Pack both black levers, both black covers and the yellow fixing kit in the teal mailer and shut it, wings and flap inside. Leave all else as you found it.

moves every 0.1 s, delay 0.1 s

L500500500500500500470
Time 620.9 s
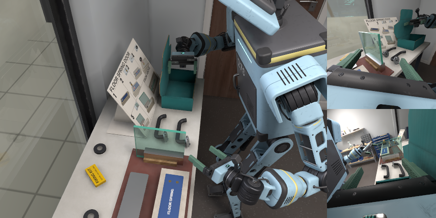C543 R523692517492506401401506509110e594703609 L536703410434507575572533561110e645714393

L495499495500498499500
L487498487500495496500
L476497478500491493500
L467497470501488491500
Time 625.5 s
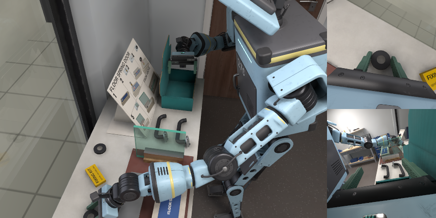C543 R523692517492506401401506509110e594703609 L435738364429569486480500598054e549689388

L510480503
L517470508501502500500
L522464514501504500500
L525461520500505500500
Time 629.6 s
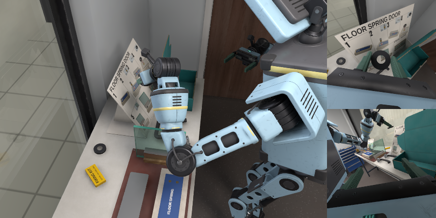C543 R591692531425506434435506575110e707703545 L484669479462569562585500553054e515685391

B491509470
B494505481
hold
hold
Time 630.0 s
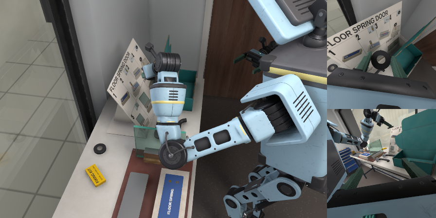C543 R598692529420506441441506581110e713703536 L488670486467569565589499546054e512685395

hold
hold
hold
hold
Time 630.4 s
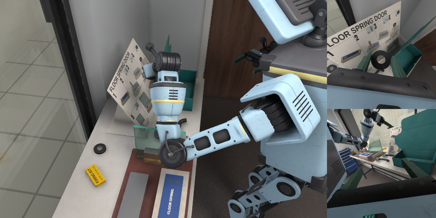C543 R598692529420506440441506580110e713703537 L488670487467569565589499546054e512685395

hold
hold
R498501505500503498460 L503489495497500497500
R495501511501506495460 L507477491495499493500
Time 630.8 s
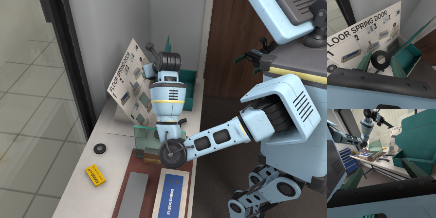C543 R597693530419507442442506581107e713703537 L488668486468570564589499546054e512684396

R493501517502509492460 L513470493492496490500e484467516
R492503521502512491460 L519474500490494488500e483458519
R492503523502513490460 L524486514491491489500e487461522
R493503523502513490466 L528502527493488491500e492468526
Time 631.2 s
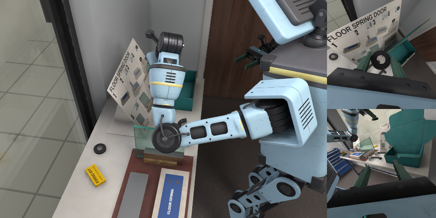C543 R594694538413520456457511590049e715696543 L496658486475582552583491555054e505669404

R493504523502513490500 L527516535494487494500e495476526
R493505523502513490500 L524525537496486497500e498480527
R494504522502513490500 L521530537498486499500e502488528
R495504522502514490500 L519532536499486500500e505491531
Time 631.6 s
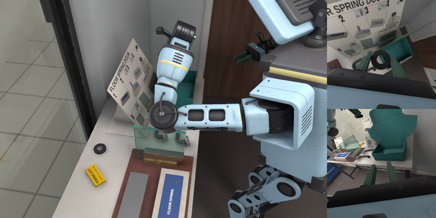C543 R591695548410534473476513596030e716686551 L506668502470586540569491571054e504660416

R495504522502514490500 L517534535499485501500e509499535
R495505522502513490500 L515536534498484502500
R496505522502513490500 L513537531498483502500e514507538
R497505522502514490500 L511536527499483503500e514501534
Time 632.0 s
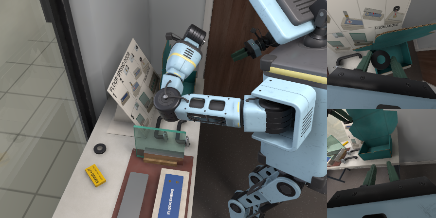C543 R589698557413548492497512599030e713683556 L512683517460587529551494586054e509661432

R497503521502514491500 L508533521499482503500e513496530
R497502521502513491500 L506531517499482503500e515497528
R497504521501513490500 L504532513499482503500e515498526
R497503521502513490500 L502530511499482503500e515500524
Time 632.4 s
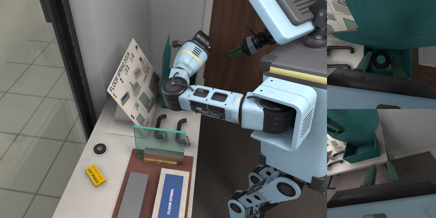C543 R587699566420560510518508598030e705687558 L515697525449585516526497597054e515660444

R498503521502513490500 L499530508499482502500e515500523
R498502520502513491500 L498530505498483502500e515503520
R498500516502510492500 L497526503499487502500e513506514
R499501511501507494500 L497523500499492502500
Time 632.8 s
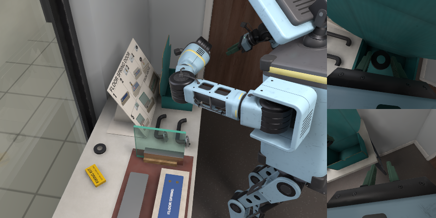C543 R586700574432569525535501593030e695689561 L514710527445583501501500600053e521661453

R500499506501504497500 L498512500500496501500
hold
L500500500
hold
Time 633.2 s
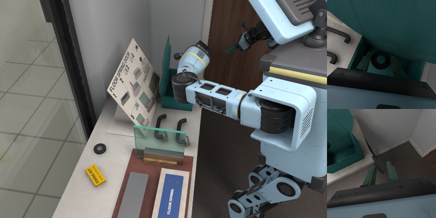C543 R586700576435571528539500592030e693689561 L514713527444583499498500600053e523663454

hold
hold
hold
hold
hold
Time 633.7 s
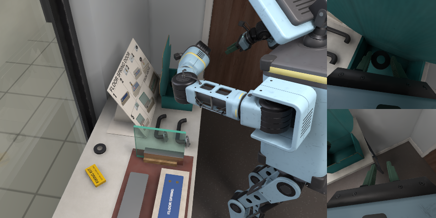C543 R586700576435571528539500592030e693689561 L514713527444583499498500600053e523663454

hold
hold
L498512499
L496526498
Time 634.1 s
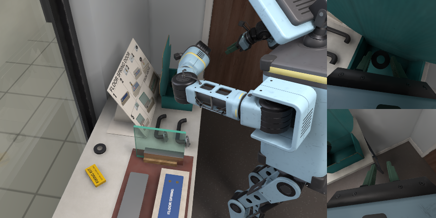C543 R586700576435571528539500592030e693689561 L513713527444583499498500600053e523664454

L494537498
L493538499
L493535500
L494528501
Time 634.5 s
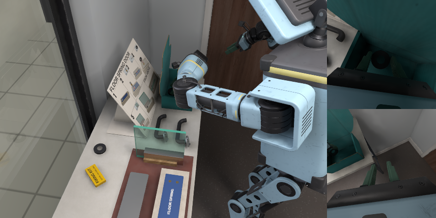C543 R586700576435571528539500592030e693690561 L511729527444583498498500600053e525671453

L496520501
L497515500
L498507500
L499506499
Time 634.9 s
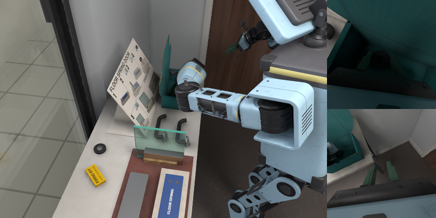C543 R586699576435571528539500592030e693689561 L509736527444583499498500600053e527674454

hold
hold
L499501501500500500500
hold
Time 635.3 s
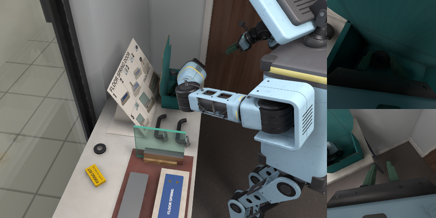C543 R586700576435571528539500592030e693690561 L509736527443582499498500600053e526674454

hold
hold
hold
L500500500
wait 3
L500500500500500500512
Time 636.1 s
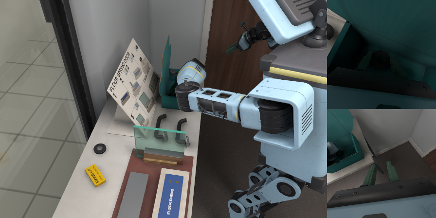C543 R586700576435571528539500592030e693689561 L509736527443582499498500600053e526674454

hold
hold
hold
hold
L501496499
